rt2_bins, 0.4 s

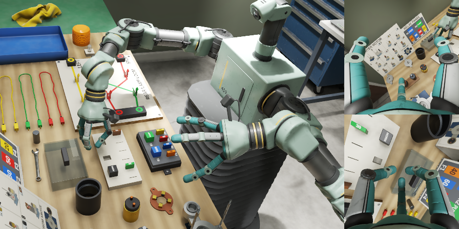R 628 11 103, 18 34 -92, 98 -13 14, 24, tips 0 -22 145, 15 9 144, -17 10 144. L 511 319 368, 84 -42 -35, -43 -90 6, 142, tips 0 82 147, 71 -41 147, -71 -41 147. Base. Camera 886 800 971, -43 -63 -65, -88 44 16

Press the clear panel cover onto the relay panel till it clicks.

0 172 118 124 128 119 123 194 128 121 130 138 133 131 119 132 131 128 128 128 128 128 128 0 128 128 128 128 128 128 128 128 128 128 128 128
